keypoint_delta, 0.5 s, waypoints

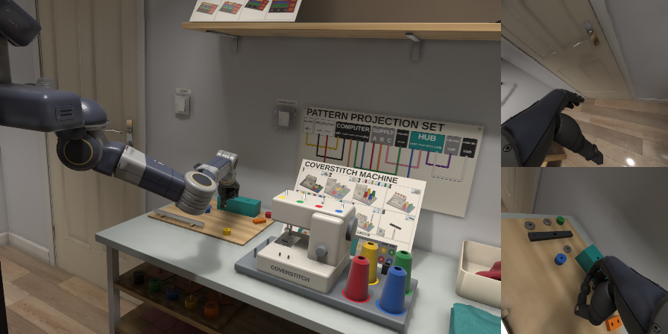R -70 519 1361, 0 100 0, 6 0 100, 10, tips 17 28 107, 18 63 109, 7 44 66, -10 41 58, -21 40 53. L -714 328 1468, 0 100 0, 17 0 -98, 96, tips 15 12 123, 21 -106 124, 4 -106 125, -13 -107 122, -28 -104 102. Base. Camera 579, 2 25 97, 100 -6 0

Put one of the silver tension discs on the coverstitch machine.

R561430421495500509501500487t500504498i501494497m500501498r499501498l500500499 L500500500499501500499500500 B500500500
